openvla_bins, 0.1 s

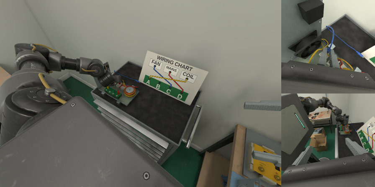R 253 75 255, -84 0 55, 37 -74 56, 110. L -188 -102 832, -2 -11 99, 100 -2 2, 10. Base. Head 39 51. Camera 653, 0 -63 -78

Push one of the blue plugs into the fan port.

128 128 128 128 128 128 255 128 129 129 128 128 128 0 128 128 128 128 128
